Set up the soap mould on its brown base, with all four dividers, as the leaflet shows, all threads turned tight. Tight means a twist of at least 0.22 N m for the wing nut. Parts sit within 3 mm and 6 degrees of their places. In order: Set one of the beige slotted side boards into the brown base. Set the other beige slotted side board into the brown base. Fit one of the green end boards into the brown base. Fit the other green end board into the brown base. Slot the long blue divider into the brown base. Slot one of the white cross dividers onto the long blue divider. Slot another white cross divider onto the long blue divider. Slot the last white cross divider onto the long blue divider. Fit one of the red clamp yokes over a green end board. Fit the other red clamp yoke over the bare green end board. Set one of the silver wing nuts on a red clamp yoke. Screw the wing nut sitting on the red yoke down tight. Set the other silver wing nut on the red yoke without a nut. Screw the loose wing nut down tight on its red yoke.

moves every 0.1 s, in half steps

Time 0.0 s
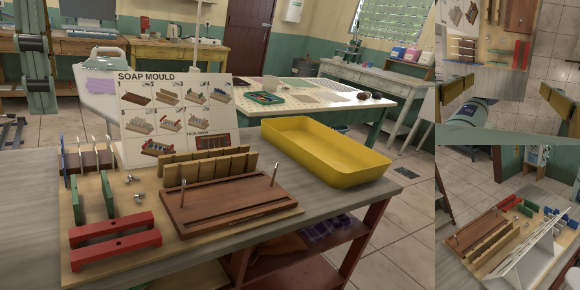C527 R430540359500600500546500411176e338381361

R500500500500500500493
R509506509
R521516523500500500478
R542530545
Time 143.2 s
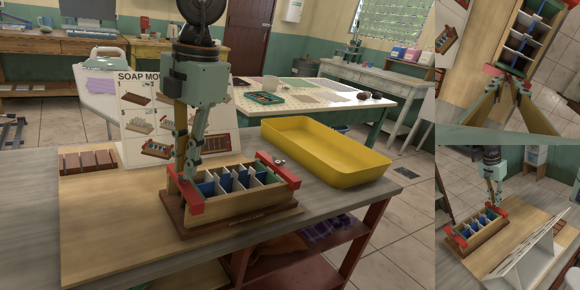C527 R489581381500600500571500429019e400419373

R500510500
hold
hold
hold
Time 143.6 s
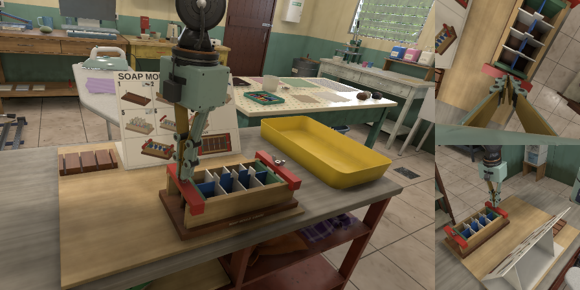C527 R489582381500600500571500429003e401420373

hold
R500500500500502500500
R500500500500516500500
R500500500500534500500
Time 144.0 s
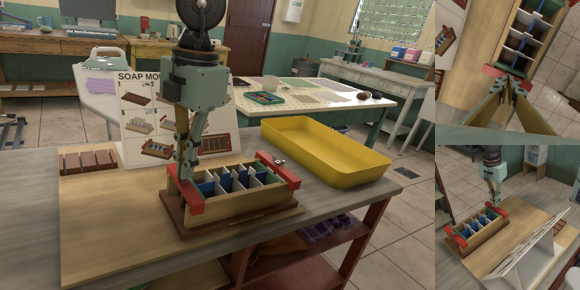C527 R489582381500600500567500426003e401420373

R500500500500554500500
R500500500500566500500
R500500500500572500500
R500500500500572500500
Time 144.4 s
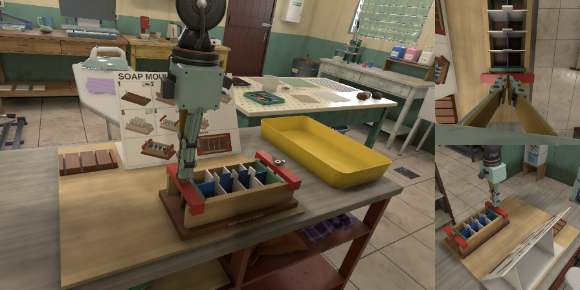C527 R489582381500600500534500406003e401420373

R500500500500572500500
R500500500500572500500
R500500500500572500500
R500500500500572500500
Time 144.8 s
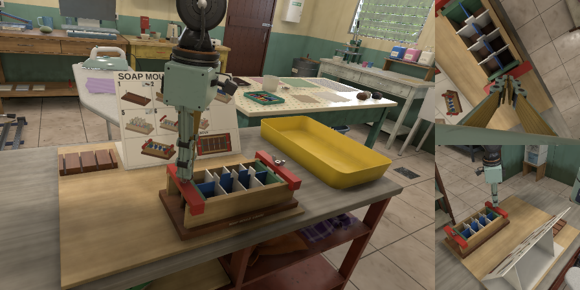C527 R489582381500600500473500404003e401420373

R500500500500572500500
R500500502500572500500
R500500502500572500500
R500500502500572500500
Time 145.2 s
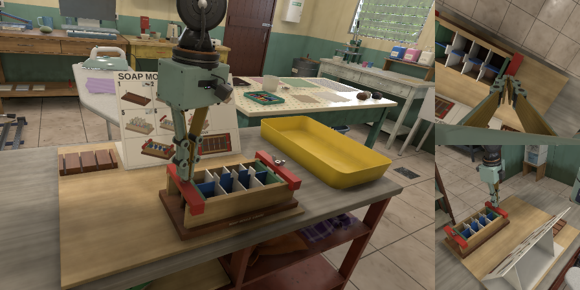C527 R489583381499600500427499432003e401420373

R500500500500572498500
R500500502500572498500
R500500502500572500500
R500500502500570500500
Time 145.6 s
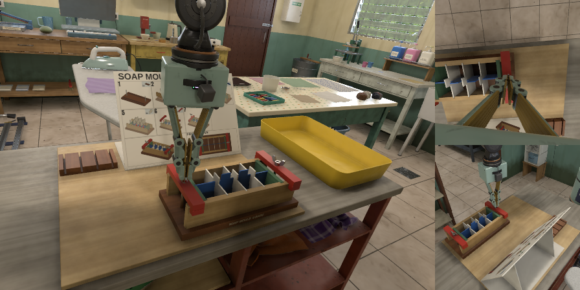C527 R489583381500600500402500480003e401420373

R500500502500558500500
R500500502500544500510
R502500502500524500507
hold
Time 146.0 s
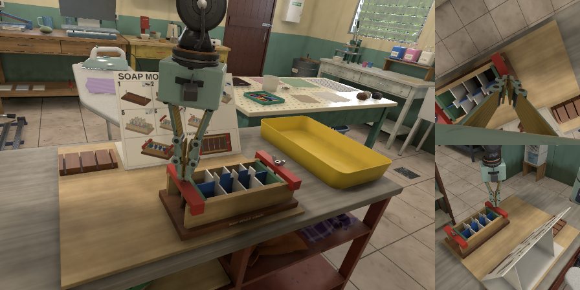C527 R489583381500600500401500514009e401420373

hold
R498498500
R498484500500500500500
R502472500
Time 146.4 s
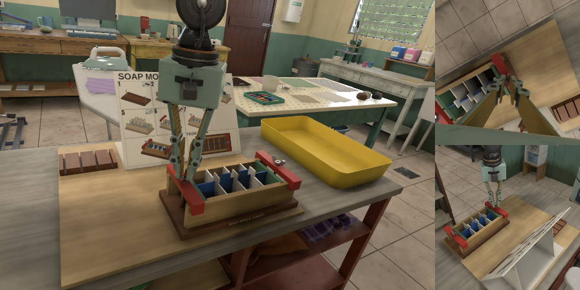C527 R489581382500600500401500514013e401419373

R508474497
R515486492500500500487
R525500489
R533508488
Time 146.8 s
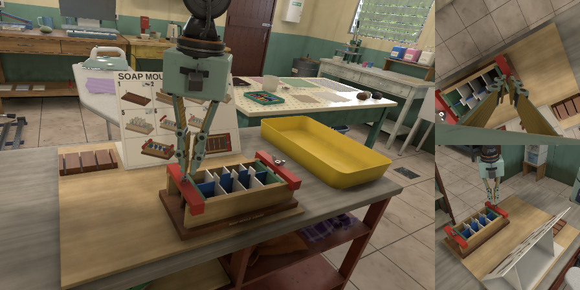C527 R491578380500600500401500514009e401419372

R525520491
R509530495
R502522498
hold
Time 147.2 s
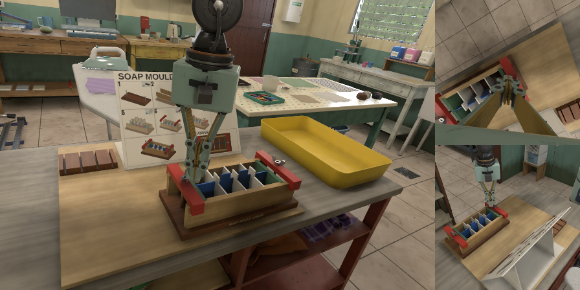C527 R496583379499600500401499514000e405423371

hold
hold
R493500489
R483498478
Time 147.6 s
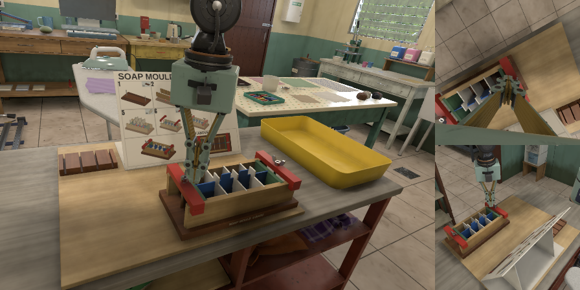C527 R495583378500600500401500514000e404423371

R467498476
R453500482
R452500502
R453500524498496502500
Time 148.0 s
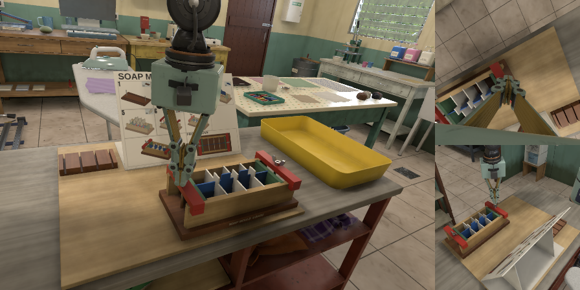C527 R487582375501600500401501514000e399418369

R469500544498482502500
R489500552500468502500
R509502551501458504500
R524502547501456504500
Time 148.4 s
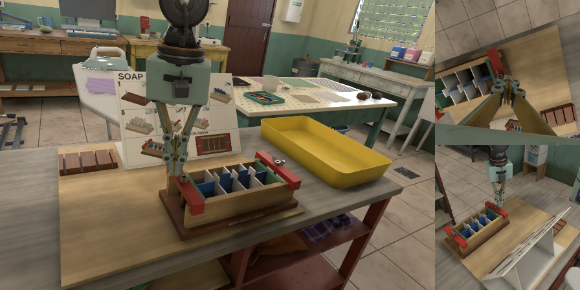C527 R483582385501600499400501494000e398417375

R542502529500456502500
R552502509502456500500
R551500485502456500500
R540502465502456500500
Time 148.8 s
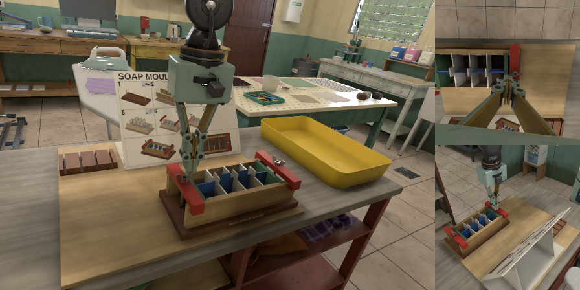C527 R493583387499600499408499461000e403423376

R524500452502456498500
R509500446502456498500
R484500452502458498500
R465500460500458498500
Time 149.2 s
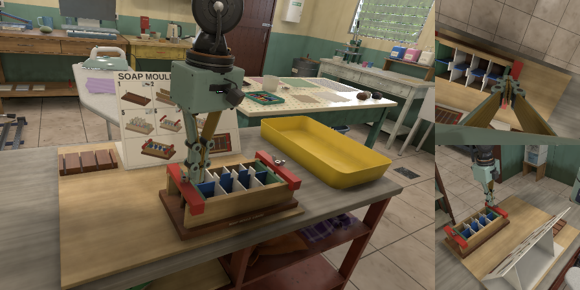C527 R495583377499600501425500434000e404423370

R451500480498456498500
R448500503498456500500
R453500524498456500500
R461500539498456500500
